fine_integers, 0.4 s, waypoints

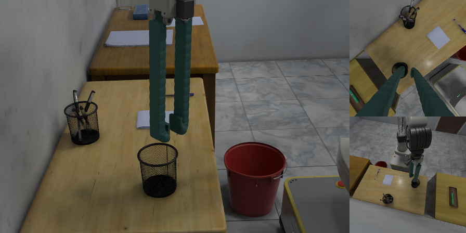R 771 309 144, 6 5 -100, -71 -70 -8, 30. Camera 747 1147 637, 1 -87 -49, -100 1 -4
77083,30895,14444,-28377,11757,-475,3000

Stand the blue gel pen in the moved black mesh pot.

78390,21880,14543,-29178,10038,-345,3000
